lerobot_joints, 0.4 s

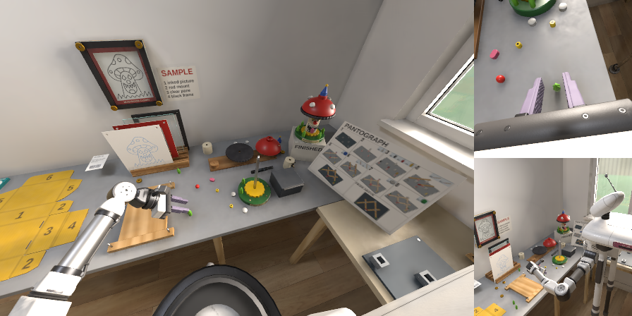R joints -89 74 94 110 65 74 72, 634 89 838, 4 -71 -71, -100 -4 -1, 32. Torso joints 619. Base. Head -16 43. Camera 250 -23 1416, 71 -20 -68, -27 -96 0
{"j1.pos": -89.5, "j2.pos": 73.9, "j3.pos": 94.4, "j4.pos": 110.3, "j5.pos": 64.6, "j6.pos": 74.4, "j7.pos": 71.8, "grip.pos": 29, "t1.pos": 618.8, "forward.pos": 0.0, "left.pos": 0.0, "turn_left.pos": 0.0, "pan.pos": -15.8, "tilt.pos": 42.7}

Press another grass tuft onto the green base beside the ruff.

{"j1.pos": -89.3, "j2.pos": 70.7, "j3.pos": 98.7, "j4.pos": 108.4, "j5.pos": 68.2, "j6.pos": 72.1, "j7.pos": 74.4, "grip.pos": 29, "t1.pos": 618.8, "forward.pos": -0.1, "left.pos": 0.0, "turn_left.pos": 0.0, "pan.pos": -15.8, "tilt.pos": 42.7}
